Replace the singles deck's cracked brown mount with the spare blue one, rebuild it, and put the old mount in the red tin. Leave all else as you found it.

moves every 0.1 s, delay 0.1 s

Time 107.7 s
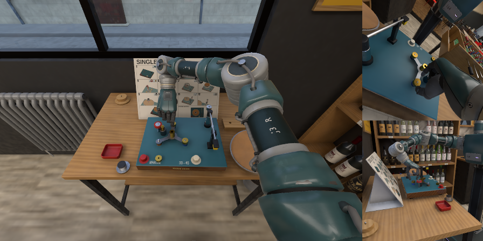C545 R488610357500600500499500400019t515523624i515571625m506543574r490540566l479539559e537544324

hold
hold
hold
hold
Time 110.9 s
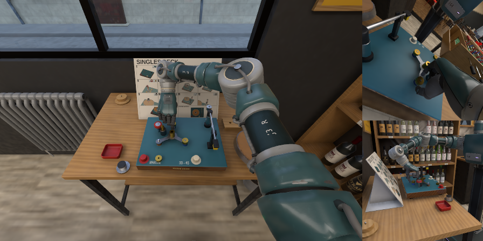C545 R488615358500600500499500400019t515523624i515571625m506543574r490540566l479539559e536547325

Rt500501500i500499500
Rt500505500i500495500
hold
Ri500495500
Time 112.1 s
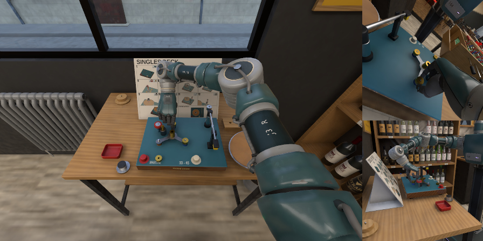C545 R488615358500600499500499400009t515529624i515564625m507544571r490540563l479539557e536547325

R500499498501464500500m500500497
R500499498501452500500t500507498i501491497m500500497r500500497l500500498
R500499499500448499500t499509497i502489496m500500497l500500498
R499498499500448499500t498511497i502487496m500500497r500501497l500500498
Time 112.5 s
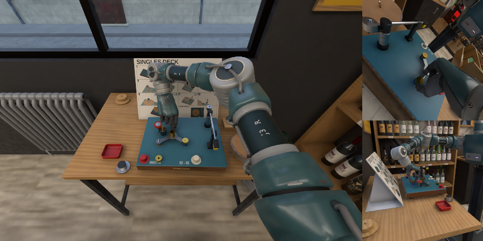C545 R489615358499600500550501414010t517529624i515564625m507544567r490540560l479540554e528545324

R499498499500448500500t499513496i503485496m500500497l500501498e493483497
R499498499500448500500t499515496i503483495m500500497
R499498499500448499500t500516495i503481494m500501498r499501499
R499498499500448500500l500501499
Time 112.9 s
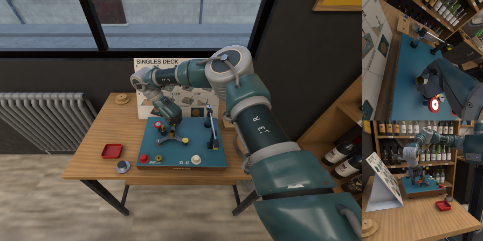C545 R489615358499600500596500473009t515530624i516565625m507544564r491541557l479541552e528537323

R499498499500448500500r499501499
R499498499500449500500r500501499
R499498499500449500500e525481495
R499499499499448500500
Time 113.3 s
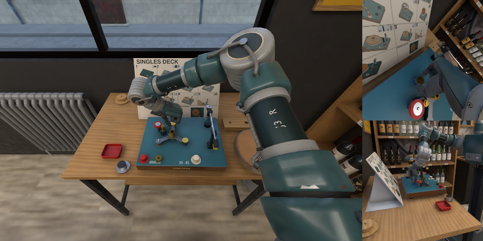C545 R489615358500600500588500548009t515530624i515564625m507545563r490542556l478542551e538529321

R499499498500448500500e543499497
R499499498500449500500
R499499498500449501500e552509493
R499499498500448500500e553514491
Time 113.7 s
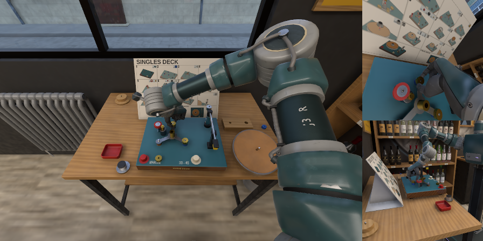C545 R489615358500600500530500595009t515530624i515564625m507545563r490542556l478542551e557529319

R499500498499448500500
R499500498499451501500e546518487
R499500498500455501500
R499500498500463501500
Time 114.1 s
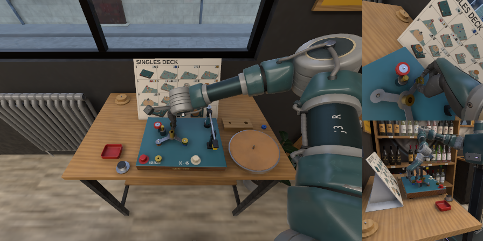C545 R488615358500600500458500591009t514530623i515565625m507545563r490542556l478542551e575535314

R499499498500479501500
hold
hold
Rt503516495r500501500
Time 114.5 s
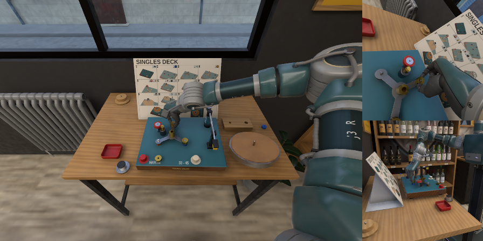C545 R488615358499600501435499576009t514530624i515564625m507545563r490542556l478542551e577535312

hold
hold
R498500498499505499500t503513496i503484495
R498500498499513499500t501506498i501493498
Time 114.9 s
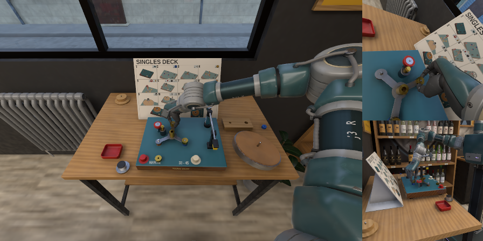C545 R489615358499600501436499577009t514530624i515564625m507545563r490543556l478542551e577535313

R499500498499530500500t500499500i500501500e493512507
R499500498500546500500
R499500498500554499500t501498500i500501500
R500499499501555499500t501498500i500501500
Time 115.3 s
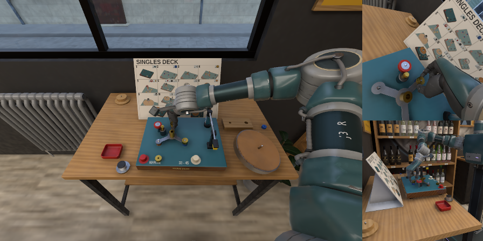C545 R488615358499600500478500598012t514529624i515567625m507545563r490543556l478542551e569538317

R501500499501555499500t500497500i500502500
R501500499500556499500e452502513
R500500499500556499500e450500510
R500499499501555499500t501498501m500499504r500498503l500499503
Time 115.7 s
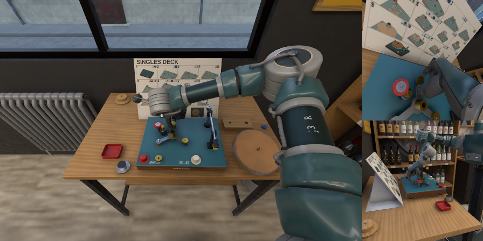C545 R489615358499600499555501584016t514526624i515569626m507545563r490543556l478542551e550539322

R500499498500555498500m500498507r500497504e460508505
R500500498500555499500m500498507r500498506l500498506e460502502
R499499498500555499500t500499500m499500506r500500504e464501500
R499498499500554499500r500500503l500500503e468503499
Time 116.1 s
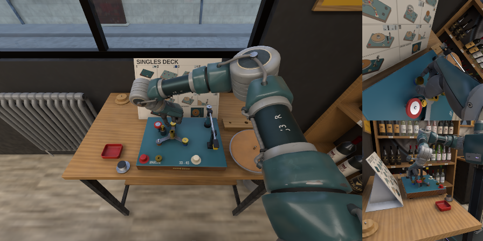C545 R489615358499600500598501519016t515524624i515570626m507542570r490540561l478540556e535540324

R500499499500554499500m500500502r500500502l501500502
R499499499501554499500m500501502r500500502
R500500498500553500500r500500502
R500500499500553500500r500500502l500500501e499516502
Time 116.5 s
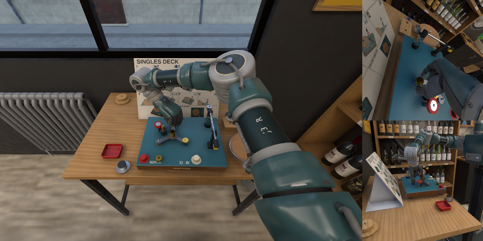C545 R489614358500600500582500443018t515524624i515570626m506543573r490540564l479539558e529546324

R500500499500553500500
R499500499501553500500
R500500499501553500500
R500500499501550500500
